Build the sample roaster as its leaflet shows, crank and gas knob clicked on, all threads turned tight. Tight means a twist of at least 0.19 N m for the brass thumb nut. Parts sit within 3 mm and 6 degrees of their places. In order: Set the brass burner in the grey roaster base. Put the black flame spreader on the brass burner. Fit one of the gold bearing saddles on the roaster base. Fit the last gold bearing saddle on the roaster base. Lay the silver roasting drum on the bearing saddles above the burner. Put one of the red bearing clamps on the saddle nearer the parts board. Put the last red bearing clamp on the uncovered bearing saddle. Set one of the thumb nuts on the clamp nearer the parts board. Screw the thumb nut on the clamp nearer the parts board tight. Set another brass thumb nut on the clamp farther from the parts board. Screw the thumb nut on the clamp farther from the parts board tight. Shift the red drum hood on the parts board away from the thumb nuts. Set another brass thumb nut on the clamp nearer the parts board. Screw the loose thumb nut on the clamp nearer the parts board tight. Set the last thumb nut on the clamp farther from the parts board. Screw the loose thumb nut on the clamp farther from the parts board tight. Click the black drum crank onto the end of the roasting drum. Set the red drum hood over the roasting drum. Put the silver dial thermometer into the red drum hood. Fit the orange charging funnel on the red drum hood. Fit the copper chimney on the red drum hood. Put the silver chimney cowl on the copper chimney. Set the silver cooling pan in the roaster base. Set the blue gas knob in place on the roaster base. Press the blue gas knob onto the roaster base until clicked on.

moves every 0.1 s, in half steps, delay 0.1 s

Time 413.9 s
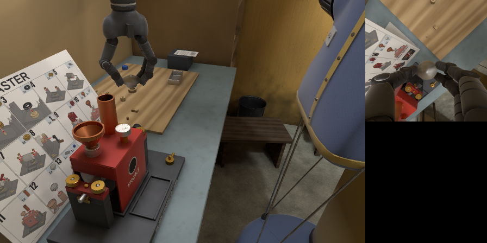C533 R465569409499600501591500542039t500469676i515531678m485530678e514449501

R494440406500492500500e493474422
R494438406500492500500e496474420
R494440406500492500500e498474419
R494442406500492500500e500476417
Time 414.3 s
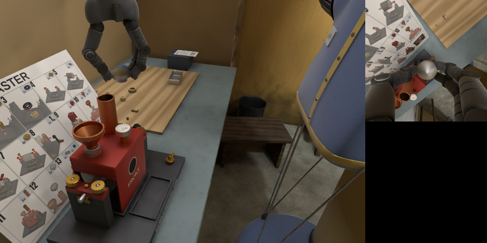C533 R463556389500600500588500547039t500469676i515531678m485530678e513442484

R494452408500492500500e500482417
R496466416500492500500
R496488434498492502500
R498514458
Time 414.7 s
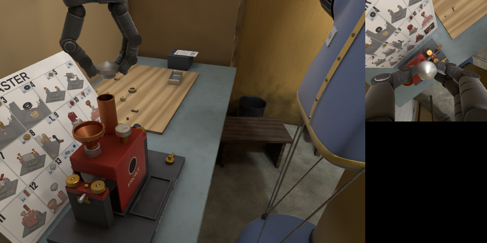C533 R462546368500600500585500553039t500469676i515531678m485530678e513437463

R499530480
R501530492500500500500
R502520498
hold
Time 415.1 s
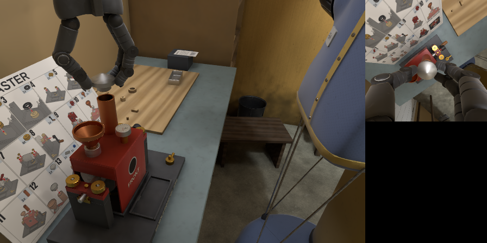C533 R461551364500600500584500554039t500469676i515531678m485530678e511440460

hold
hold
R502498500
hold
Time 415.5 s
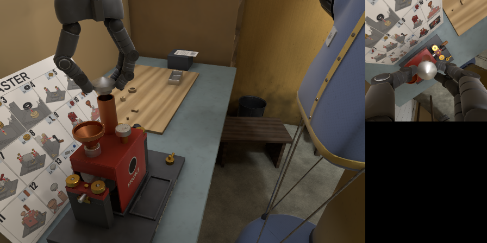C533 R461552364500600500584500554039t500469676i515531678m485530678e510441461

R502500500
hold
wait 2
R502500498
R502502498
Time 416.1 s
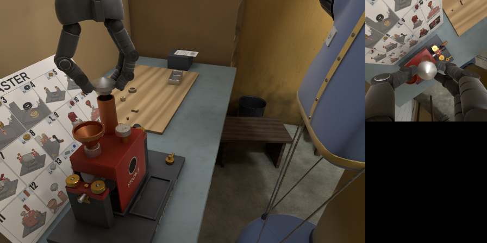C533 R461552365500600500584500554039t500469676i515531678m485530678e510441461

R502506498
R502506498
R502504498
R502504498498500500500
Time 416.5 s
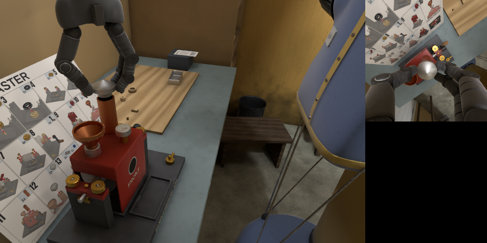C533 R461554365500600500584500554039t500469676i515531678m485530678e510442461

R502506498
R502508498500500500500
R502508498
R502506498
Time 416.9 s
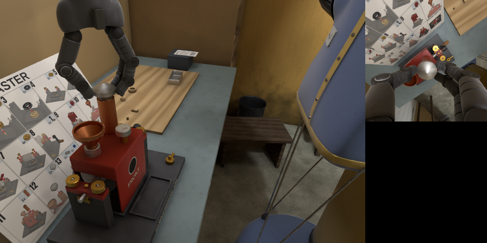C533 R461556364500600499584501554039t500469676i515531678m485530678e509443462

R502506498
R504508497
R504508497
R502506498
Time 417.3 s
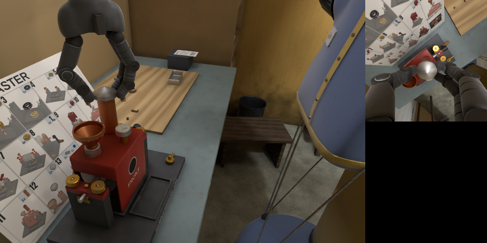C533 R461558364500600499584501554039t500469676i515531678m485530678e508445461

R502504498
hold
R502498498
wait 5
Rt500506499i500495499m500494499
Rt500501500i500499500m500499500
Rt500499500i500501500m500501500
Rt500498500i500503500m500503500
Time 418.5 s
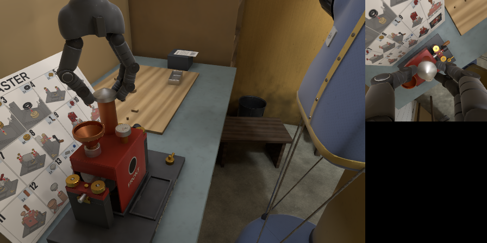C533 R461558364500600499584501554043t500467677i515532678m485532678e508445461

Rt500497500i500504500m500504500
Rt500494500i500506500m500507500
Rt500486500i500514500m500514500
Rt500479500i500520500m500520500
Rt500475500i500525500m500524500
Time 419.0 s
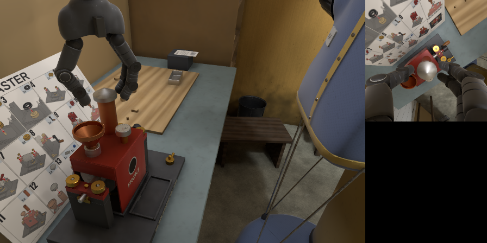C533 R461558364500600499584501554063t500457677i515542678m485542678e508445461

Rt500474500i500526500m500526500
Ri500517500
hold
Rm500503499
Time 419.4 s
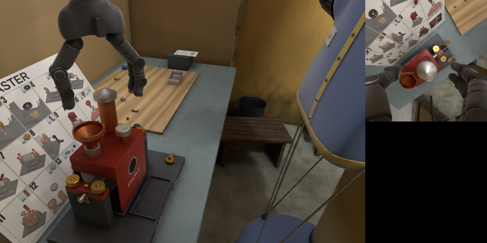C533 R461558364500600499584501554120t500428677i515570678m485571679e508445461

hold
hold
hold
R502494498
R502484498
